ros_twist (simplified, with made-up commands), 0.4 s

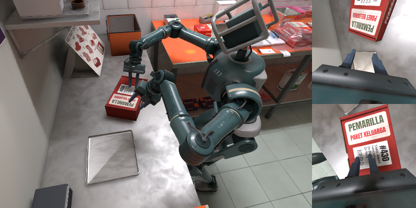R 533 -9 910, 4 46 -89, 100 -9 0, 25. L 478 184 967, 59 -6 -81, -80 8 -59, 50. Base. Camera 339 788 1588, 5 -70 -71, -99 -11 3

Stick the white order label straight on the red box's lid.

right_twist: {linear: {x: -0.016, y: 0.000, z: -0.048}, angular: {x: 0.00, y: 0.00, z: 0.00}}
right_gripper: {position: 0.025}
left_twist: {linear: {x: 0.003, y: 0.022, z: 0.005}, angular: {x: 0.00, y: 0.04, z: 0.00}}
left_gripper: {position: 0.050}
cmd_vel: {linear: {x: 0.000, y: 0.000}, angular: {z: 0.000}}
